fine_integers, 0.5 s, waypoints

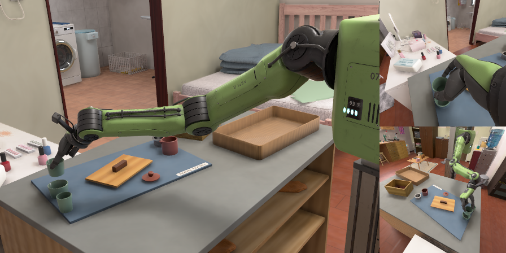R 506 -717 122, 55 -31 -77, -49 -87 0, 29, tips 16 16 124, 15 76 125, 6 45 63, -10 43 55. Base. Camera 753 397 608, -51 -79 -35, -83 56 -5
50576,-71709,12155,27151,-7072,9656,2915,1615,1618,12423,1538,7577,12528,608,4489,6272,-1016,4325,5531,0,0,0

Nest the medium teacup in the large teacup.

50893,-71431,9722,27468,-6393,9769,1419,1638,2842,12232,1588,6355,12326,610,4492,6267,-1014,4328,5525,0,0,2
